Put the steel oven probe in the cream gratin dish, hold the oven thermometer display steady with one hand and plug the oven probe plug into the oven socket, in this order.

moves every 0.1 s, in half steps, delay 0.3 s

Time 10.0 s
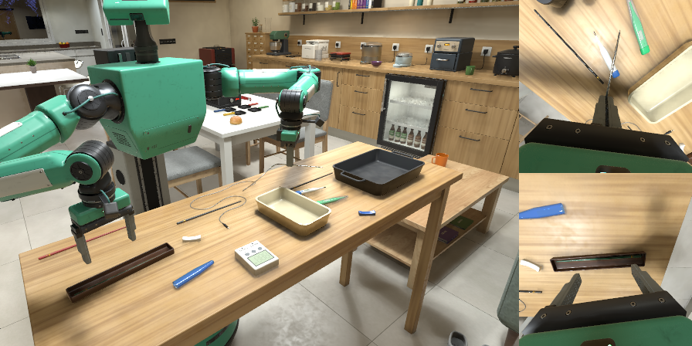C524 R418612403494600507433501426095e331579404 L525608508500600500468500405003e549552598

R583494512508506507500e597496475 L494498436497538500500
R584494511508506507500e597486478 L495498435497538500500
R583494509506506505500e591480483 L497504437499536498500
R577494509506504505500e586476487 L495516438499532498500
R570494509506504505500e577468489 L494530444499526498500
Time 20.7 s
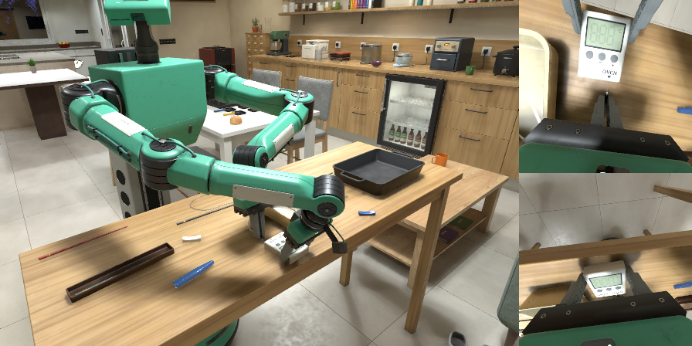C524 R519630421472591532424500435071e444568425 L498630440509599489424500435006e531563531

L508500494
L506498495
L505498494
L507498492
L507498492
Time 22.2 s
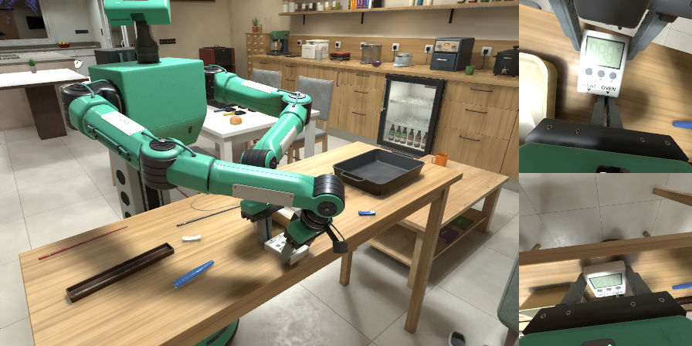C524 R519630419473591531425500434071e444568425 L503631434508599491425500434006e528563527

hold
hold
R497498502
L500498503
L499498506
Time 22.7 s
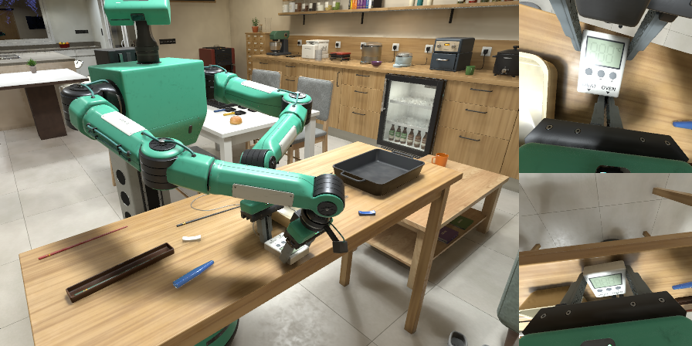C524 R519630420473591531425500434071e444568425 L503631434509599490425500434006e529563528

L498498507
hold
hold
R497498500500500500524 L497498502500500500518
hold
hold
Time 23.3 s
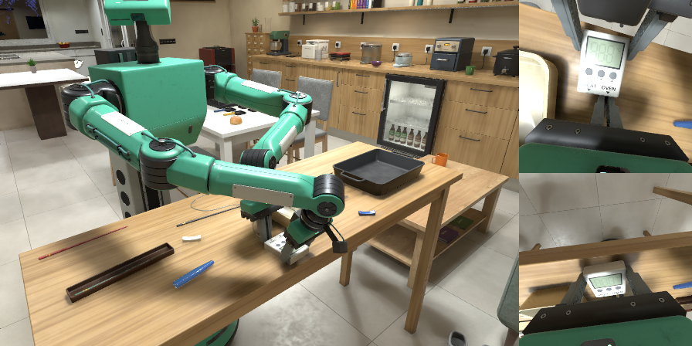C524 R519630420473591531424500435071e444568425 L503631435509599489425500434006e529563528

L500498503
L500496503
L498476504
R497494502 L496452505
R497476502 L499430516
R496456501499500498500 L503416530
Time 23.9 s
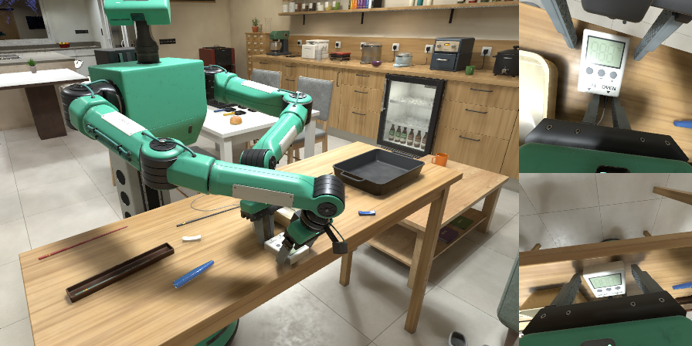C524 R519630420473591532424500435095e444568425 L503630435509599489425500434024e529562528

R489434496495500496500 L510414545
R481420485492500493500 L514420555
R471422472489500489500 L511438547
R463430463485500487500 L510456535
R466446466487500487500 L503476518
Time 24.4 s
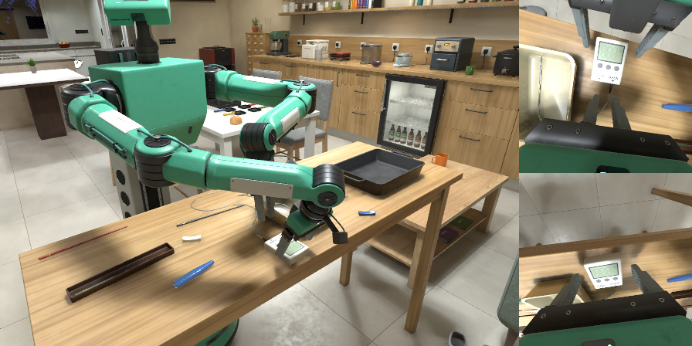C524 R517620419474592529424499435095e439562419 L504611442509599489425499434024e535552536

R473462475491500492500
R486480488495500496500
hold
hold
hold
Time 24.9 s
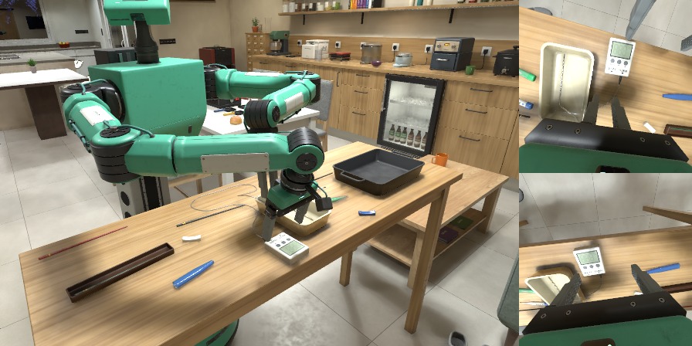C524 R510606411483597519425500434095e426555408 L506603448509599489425499434024e538549540

hold
hold
L500498503
hold
hold
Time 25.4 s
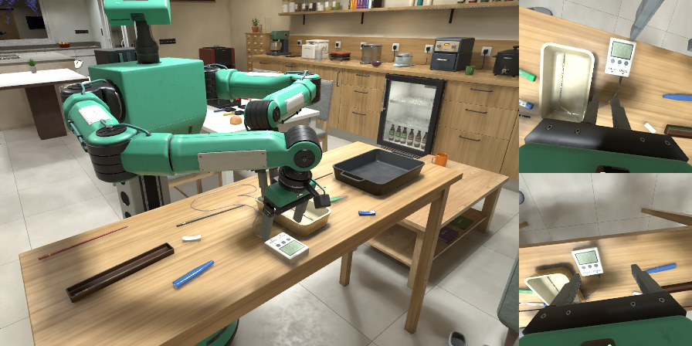C524 R510605411483597519424500434095e426555408 L506603448509599489425500434024e538549540

hold
hold
hold
hold
hold
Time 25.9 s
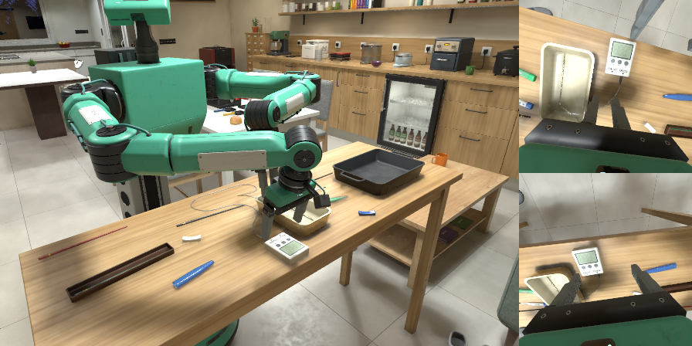C524 R510605411483597519424500434095e426555408 L506603448509599489425500434024e538549540

done
